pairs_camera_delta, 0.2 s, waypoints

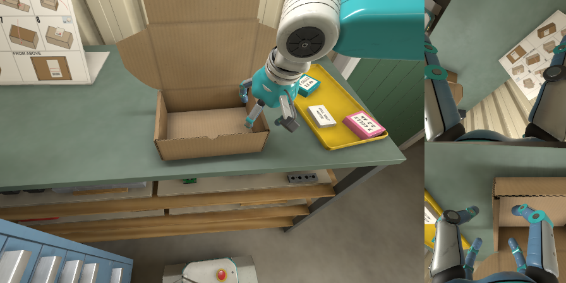R 111 -71 439, -3 35 94, -78 -60 20, 75, tips 0 -44 123, 45 0 123, 0 44 123, -45 0 123. L -385 -197 241, -5 20 98, -100 7 -7, 126, tips 0 105 99, 104 0 100, 0 -103 102, -103 0 101. Base. Head -6 54. Camera 394, 0 -59 -81

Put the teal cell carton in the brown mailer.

R: position x=+11 y=-18 z=-47 rotation rx=-0.2 ry=+0.1 rz=+0.0 grip=+1 thumb thumb_x=+0 thumb_y=+1 thumb_z=+0 index index_x=+1 index_y=+0 index_z=+0 middle middle_x=+0 middle_y=+0 middle_z=+0 ring ring_x=+0 ring_y=+0 ring_z=+0 | L: position x=+0 y=+0 z=+0 thumb thumb_x=+0 thumb_y=+0 thumb_z=+0 index index_x=+1 index_y=+0 index_z=-2 middle middle_x=+0 middle_y=-3 middle_z=-4 ring ring_x=-2 ring_y=+0 ring_z=-3 | base forward=+0 left=+0 turn_left=+0.0 | head pan=+0.0 tilt=-0.1
